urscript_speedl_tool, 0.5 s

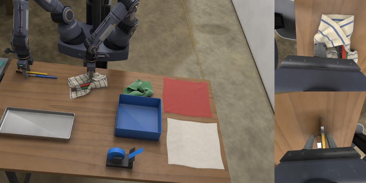R -492 1232 1232, 0 100 0, 3 0 100, 45. L -124 1233 1260, 1 100 0, 8 0 -100, 0. Base. Camera 1248, 9 73 68, 99 -12 0

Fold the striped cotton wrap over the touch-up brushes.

speedl(in_tool([-0.029, -0.006, -0.072, -0.01, 0.00, -0.08]), a=5) # right
rq_move(132) # right
speedl(in_tool([0.000, 0.000, 0.000, 0.00, 0.00, 0.00]), a=5) # left
rq_move(250) # left
set_base([0.000, 0.000, 0.000])
